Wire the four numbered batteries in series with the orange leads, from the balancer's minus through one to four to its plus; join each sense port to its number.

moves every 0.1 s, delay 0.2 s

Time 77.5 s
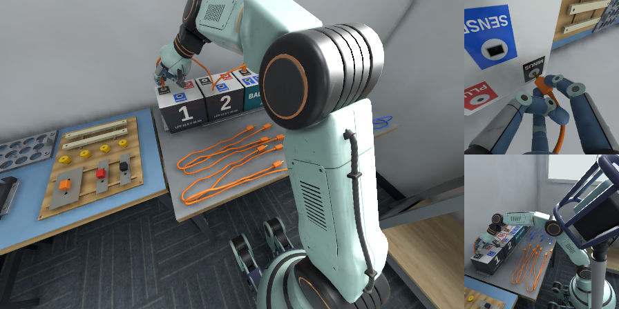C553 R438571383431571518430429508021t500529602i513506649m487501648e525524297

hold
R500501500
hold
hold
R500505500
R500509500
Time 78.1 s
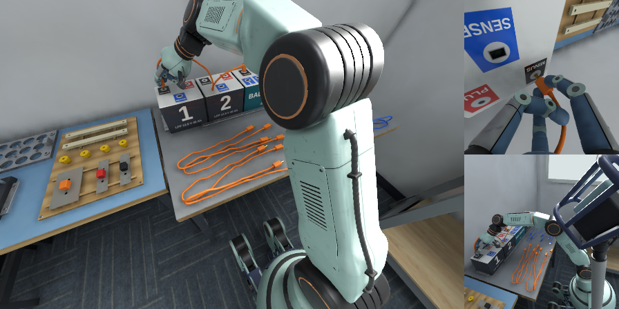C553 R438572383431571518429430508021t500529602i513506649m487501648e525524297

R499511500
R499511500
R499508500
hold
hold
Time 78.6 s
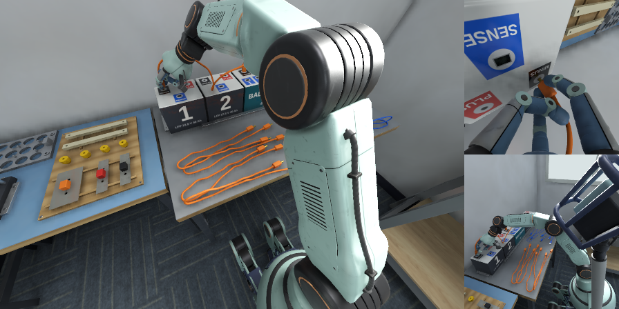C553 R438575383431570518430429508022t500529602i513505649m487503648e525524297

hold
R497505500499504497500
R496504499498508494500
R496504499498510493500
R496502499499509494500
R497504499499505496500
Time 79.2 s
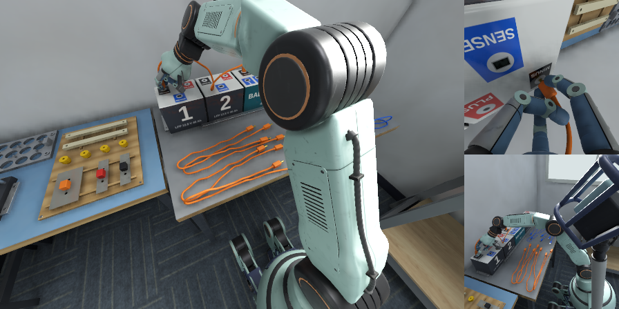C553 R438576383435573521428432512022t500529602i513505649m486503649e524524296

R498506499
R499507500
R498508500
hold
hold
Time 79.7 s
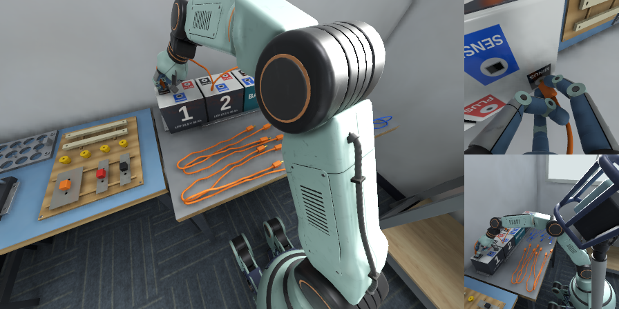C553 R437576383441576526426436519022t500529602i512505649m486504649e523523295

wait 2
Ri510506499m489506500
Ri509505499m491505499
Ri509505499m491505499
Ri513507501m492505500
Ri514507502m498501501
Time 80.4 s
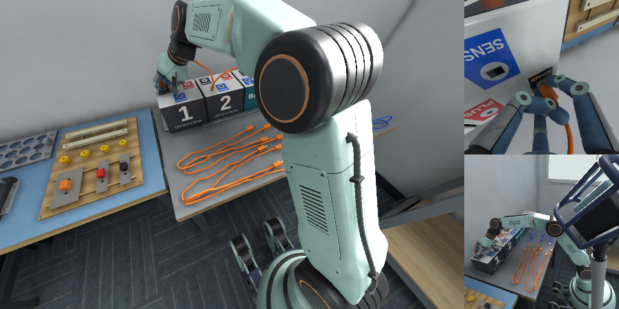C553 R437578383441577526425437520029t500529602i516508647m481507648e523524295

Ri504503501m500501500
Ri498500499m502501499
Ri494498499m502502499
Ri496499499m501502499
Ri498499499m500502499
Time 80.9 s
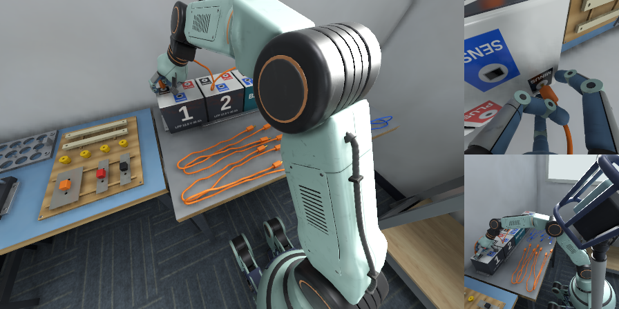C553 R437578383441577525425437520041t500529602i527515648m476511648e523524295

hold
hold
R500497500499503499500
R499494501497505497500
R498491501495507495500
R497490501494509494500
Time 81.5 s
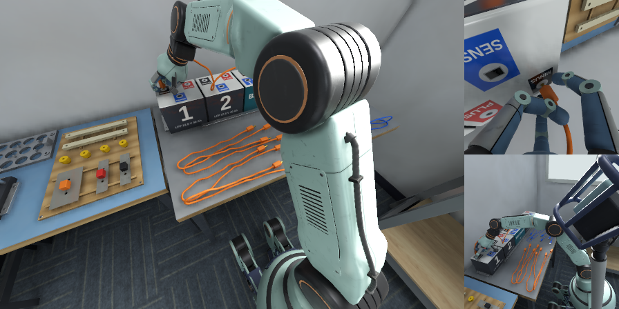C553 R437577383442578526425437521038t500529602i523513647m477513647e523524295

R497488501495510494500
R498487502495510494500
R498488501494510494500
R498488501494509494500
R498490501496507496500
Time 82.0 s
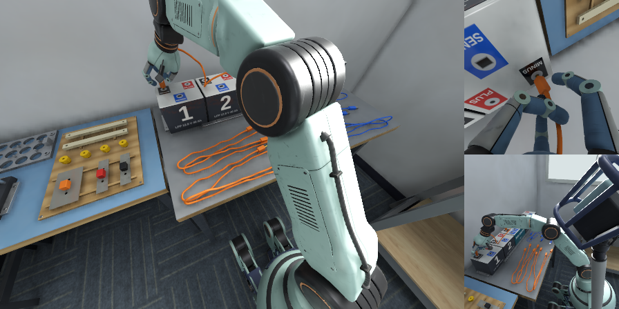C553 R436572384455586526424448539038t500528603i523513647m477513647e517529298

R498493501497506497500
hold
hold
hold
hold
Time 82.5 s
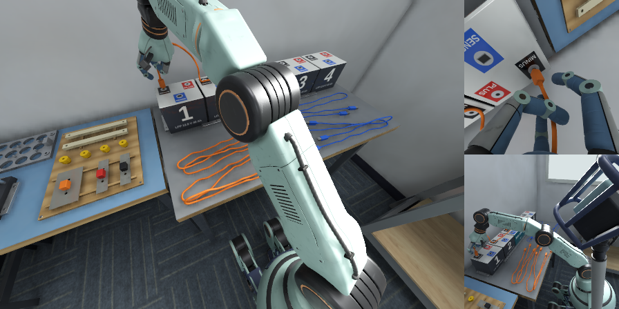C553 R436568384465590525426457552038t500529602i523513647m477513647e510538303

Ri491495500m509495500
Ri487493501m513493501
Ri487493500m513493500
Ri490494499m511494499
hold
hold
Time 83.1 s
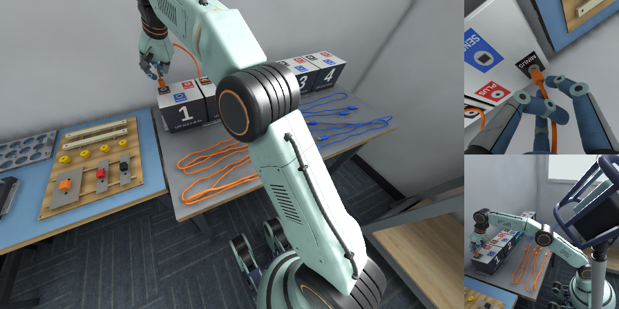C553 R436567384465590525426457552021t500528603i512507647m488507648e510538303

hold
hold
hold
R500505500
R500509500
R500512500i496499499
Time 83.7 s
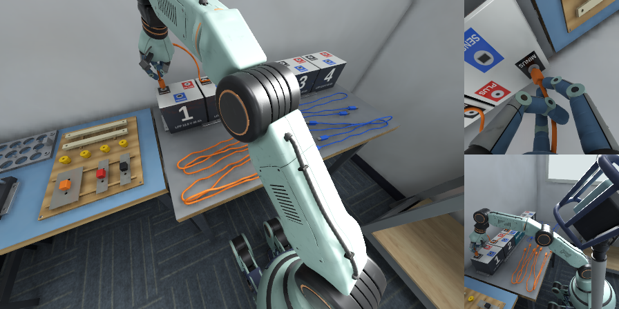C553 R436567384465590525426457552017t500528603i509505647m490505647e510538303

R500515500499500499500i494498499m506497498
R500517500i492495498m508494497
R499520501i491491496m511491495
Ri489487493m513487492
R499516502i488484491m515484490
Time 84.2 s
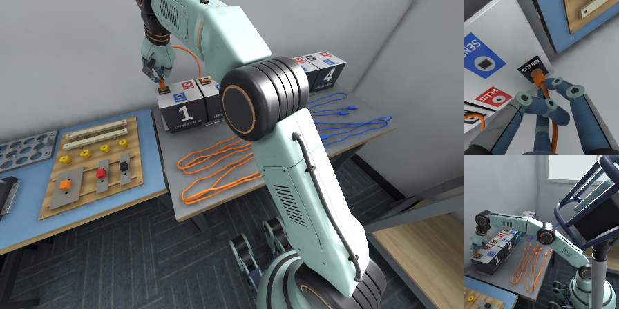C553 R436571384464590526427456552020t500529601i509508648m490508648e511535302

hold
hold
R500511501
R500505501
R501500501
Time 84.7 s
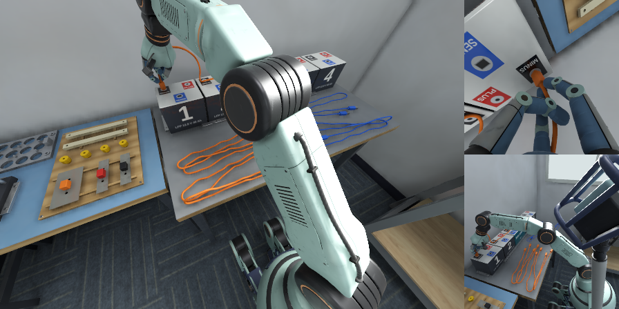C553 R436571384464589526427455552018t500529602i509506648m491506648e511534302

R501496500
R502496499i497501499m502501499
Ri494504497m504504498
Ri492507496m506506496
Ri490505494m508505494
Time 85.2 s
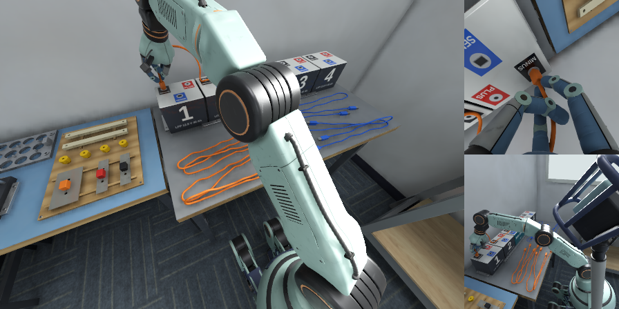C553 R436570384465590525426457552016t500528602i510503648m491503648e510537303

Ri490502493m510503493
R501497500i490498494m513499493
Ri491496495
Ri506506497m498506497
Ri510510498m490510498
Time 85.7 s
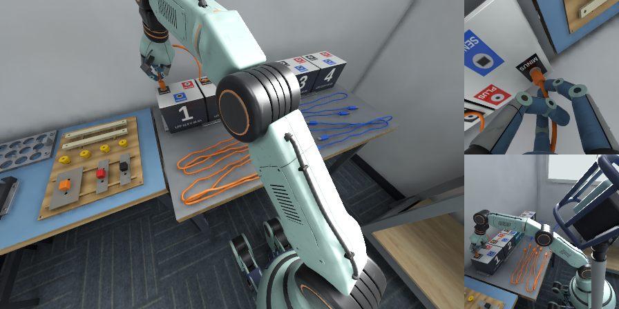C553 R436570384466591524426458553019t500529601i508508646m491507646e510537303

Ri511509498m489509498
Ri509502502m491502502
R499502500i503497503m497497502
Ri501495503m500496502
Rm501497501
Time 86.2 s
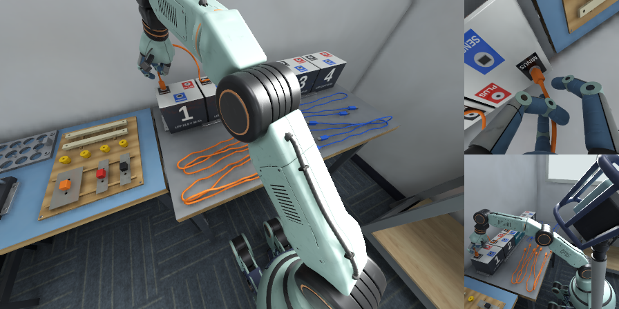C553 R436569384465591525426457552035t500529602i519515644m481514645e510537303

hold
Ri499499500
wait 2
R503487498
R506473496
R514463490
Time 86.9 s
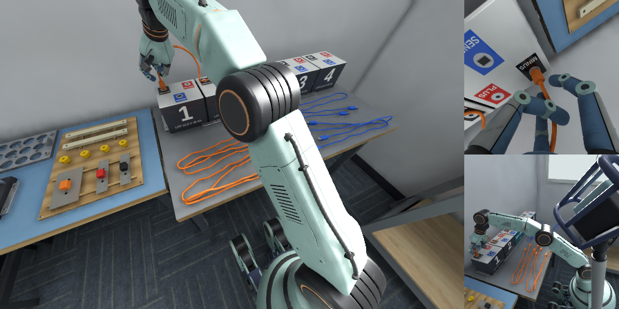C553 R436569384466591525426458553031t500529602i518511647m482511646e510537303

R522461483
R523472482500499498500
R513490490500498498500
hold
hold
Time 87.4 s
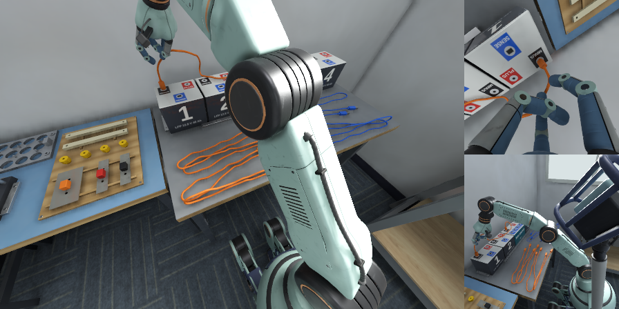C553 R445552377466591525425458552031t500529602i518511647m482510646e513532300

hold
R500500500
R503498497
R513494489500498497500
R524492481500494493500
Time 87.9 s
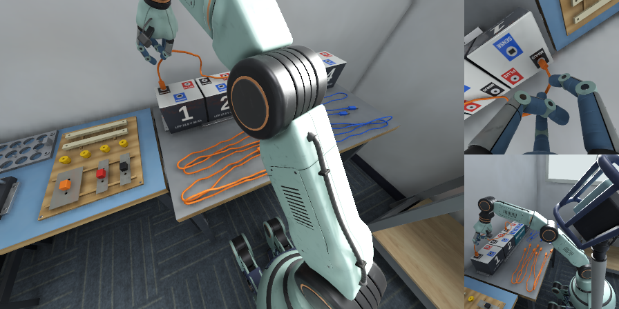C553 R445552377467591524425459551031t500528602i518511647m482510646e515531299

R532497476500489488500
R535504474499485483500
R535510474499483481500
R535514475499483480500
R535517476499483480500
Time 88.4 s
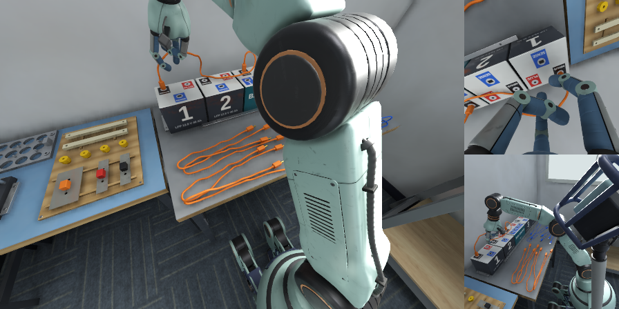C553 R461551366482596519410476536031t500529602i518511646m482510646e522521290

R534521477499483480500
R533523479500483480500
R532525481500483480500
R532527482499483480500
R532529484499483480500
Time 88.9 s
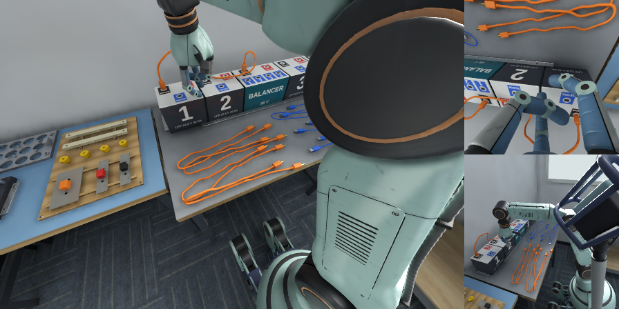C553 R480562354511598519401511504031t500529602i518511646m482510646e531513279

R531531486499483480500
R530532489499484481500
R528534494500484481500
R526535501500484481500
R522535512499484482500
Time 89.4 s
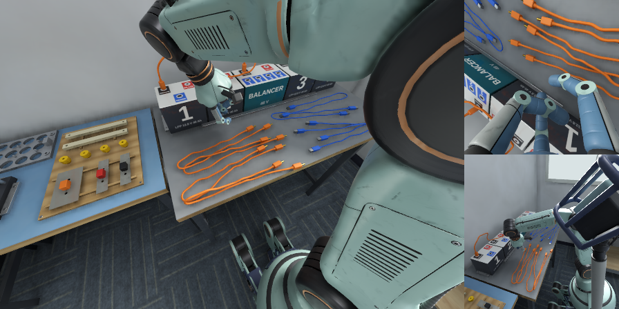C553 R499579347539588526415546474031t500529602i518511646m482510646e537509272

R516533521499486485500
R507523523500493492500
R502513521
R500505512
R499501504
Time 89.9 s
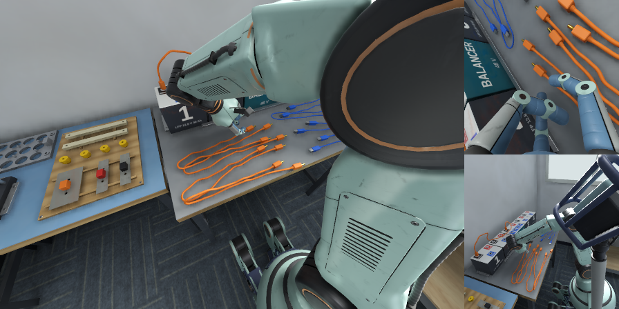C553 R507595355553577536437564457031t500529602i518511646m482510646e532512276

hold
hold
R507504504
R514510508500499500500
R519516510
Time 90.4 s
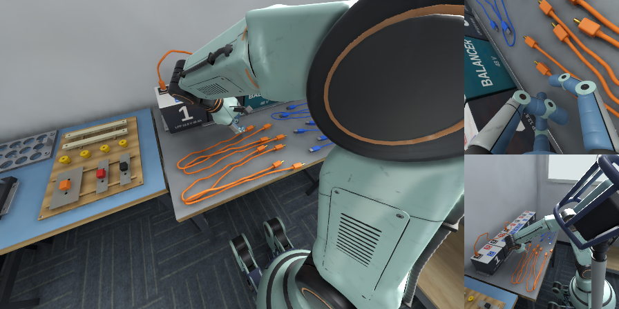C553 R508595358553577536436564457031t500529602i518511646m482510646e531513278

R521521511
R515520509
R508516505
R503509502
R501504500
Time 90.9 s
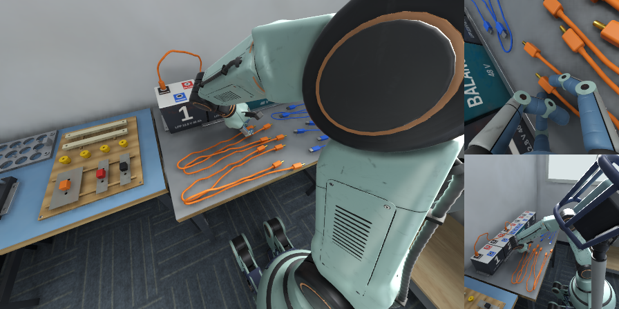C553 R516605363553577536437564456031t500529602i518511646m482510646e531513280

hold
hold
R500501500
R500502500
hold
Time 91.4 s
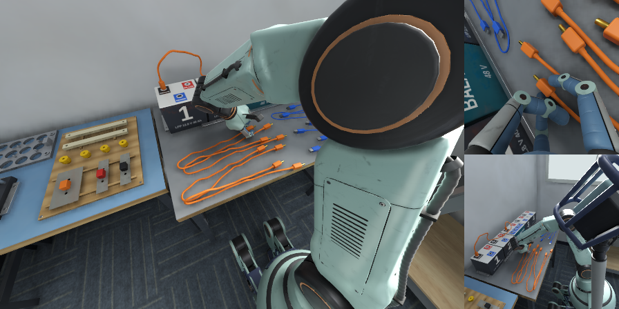C553 R517606363553577536437564456030t500529602i518510646m482510646e531514281

hold
Ri491495500
Ri488494499m511494499
Ri488494498m510495500
Ri489494496
Ri483494493
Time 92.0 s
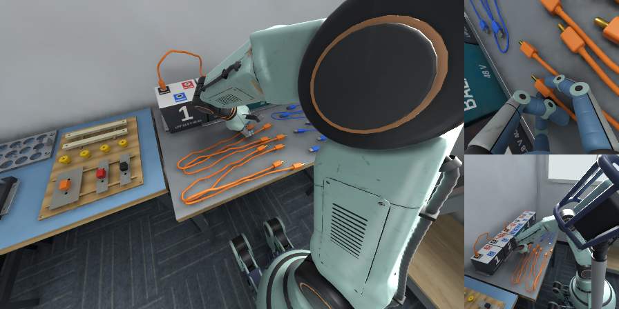C553 R517607363553577536437564456024t500529602i512506647m484508647e531514281

hold
Ri485498494m509499497
Ri488500496m511499497
Ri489501496
Rm512498496
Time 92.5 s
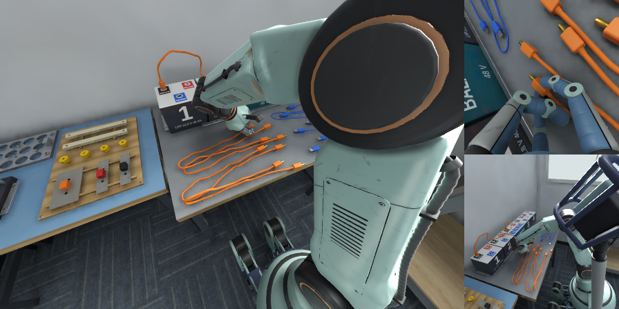C553 R517607363553577537437564457021t500529602i509501647m483505649e531514281

hold
hold
R499487501
R497474502501501501500
R494470502505507506500
R493472503508513511500
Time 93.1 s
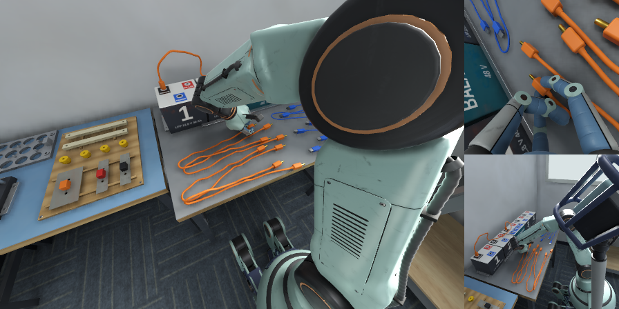C553 R517605363553577537437564456022t500529602i509501647m483506649e531514281

R491474504510516514500
R489475505511518515500
R488477505510518515500
R487478506510518515500
R485479506511517515500
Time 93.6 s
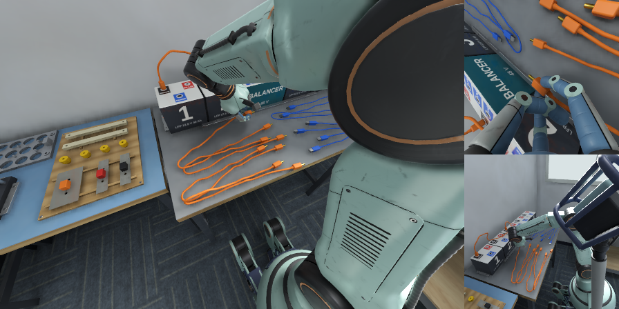C553 R512590365545581537418554482021t500528602i509501647m483506649e535511276

R484481506511517515500
R483482507511517516500
R482482508511517516500
R482483508511517515500
R481485507510517515500
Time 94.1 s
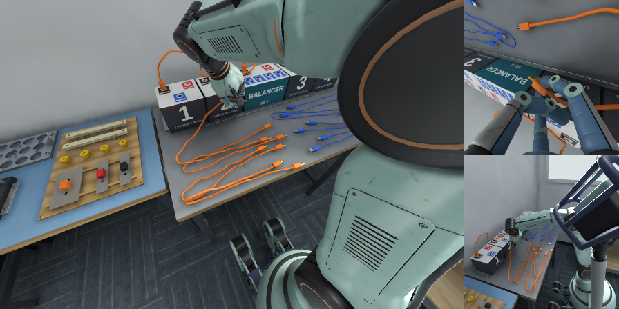C553 R503579368534585540406528520022t500529602i510501647m483507649e535511275

R480486508510517515500
R480486508510517515500
R479487509511518515500
R479488509511517515500
R478489508511517516500
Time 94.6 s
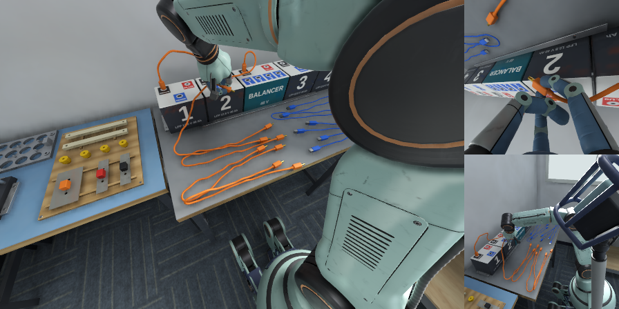C553 R493570372524585547415494553022t500528602i510500647m484508649e534511276

R479490508511517516500
R478491509511517515500
R477492510511517515500
R477492510511517515500
R477493510511518516500
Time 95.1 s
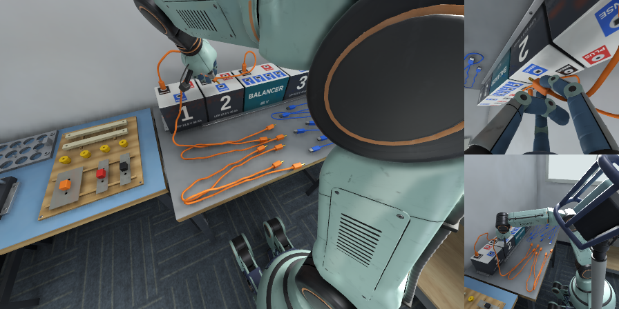C553 R480564377517580557443461572022t500529602i510500647m484508650e530513278

R476495510511518516500
R476497510511517515500
R476498511511517515500
R476500512511517515500
R475503513510516515500
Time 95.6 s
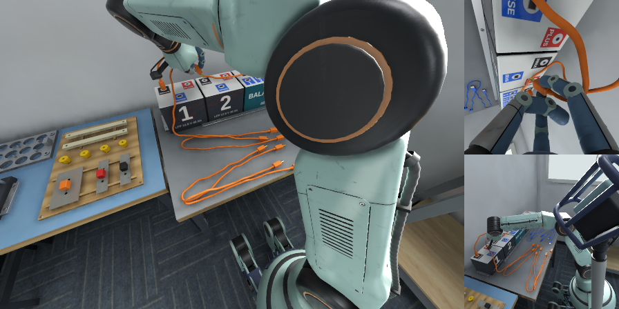C553 R467561383516572567483435574022t500529602i509499647m484509650e522517283

R476507514509514513500
R481514513506508508500
R488517511
R495511506
R499504502500500500500
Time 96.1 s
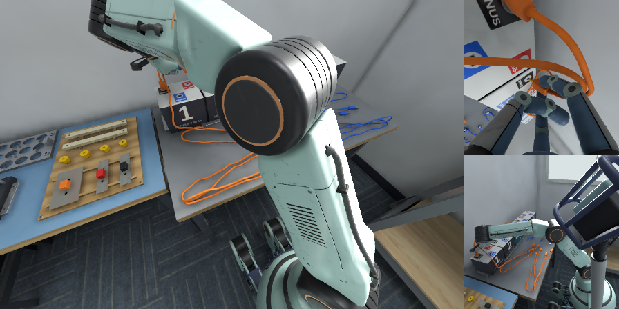C553 R455564390519565574518424562022t500529602i509499647m484509650e511526289

hold
R500500500
hold
hold
R500500500500500503500
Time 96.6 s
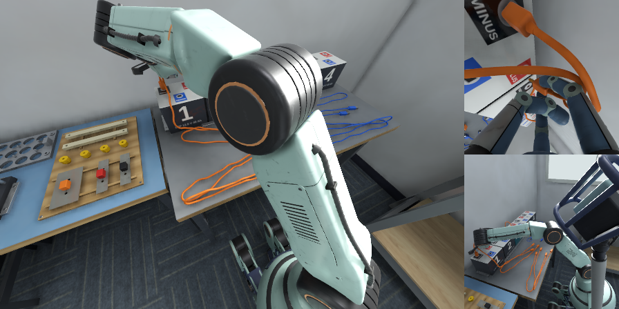C553 R454567392519565574519424562021t500528602i509499647m484509650e510527290

R501501500500500508500
R502501499501501513500
R503500499501501516500
R503501499500501515500
R502501499500500512500
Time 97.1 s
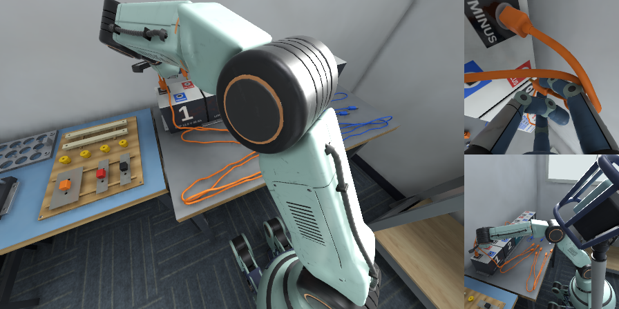C553 R454567392512566574527426561022t500529602i509499647m484509650e513524289

R501501499500500507500
R501500500500500503500
hold
hold
hold
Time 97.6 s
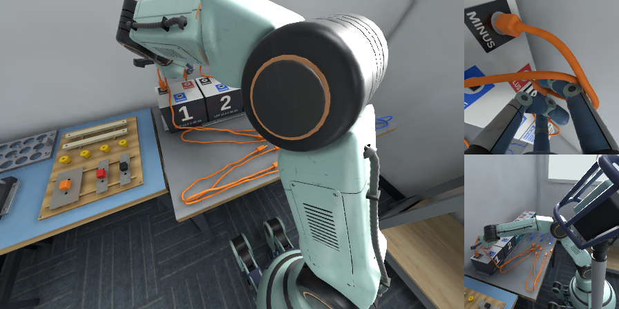C553 R454568391500566575540431561022t500529602i509499647m484509650e519520286

hold
R500504500500500502500
R500508500500500504500
R500508500
R500507500
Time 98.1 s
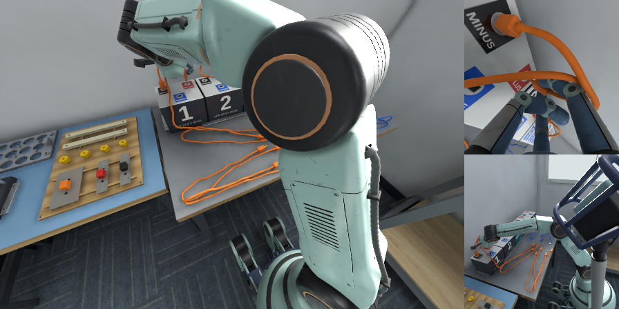C553 R454568391500566575541432561022t500529602i509499647m484509650e519520286

R500506500
R500505500
hold
hold
R500501500
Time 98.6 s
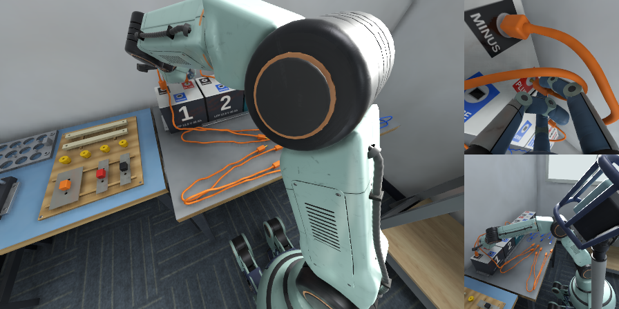C553 R454572391498566575543433561022t500529602i509499647m484510650e520520286

hold
hold
hold
R500505500
R500509500
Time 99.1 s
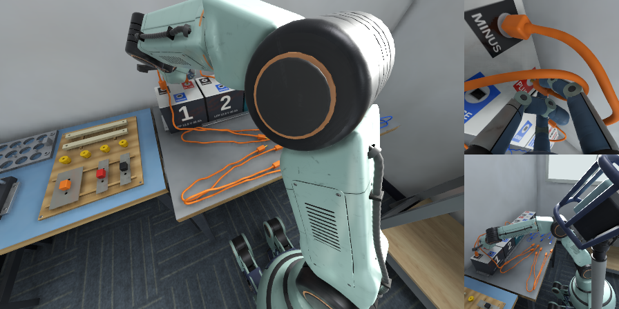C553 R454572391498566575543433561022t500529602i509499647m484510650e520520286

R500511500
R500510501
R500508501
hold
hold
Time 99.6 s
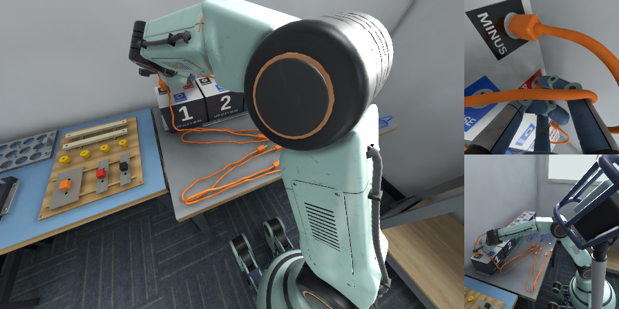C553 R454575391498566575543433560022t500529602i509499646m485512650e519520286

hold
hold
hold
hold
R501504501500494496500
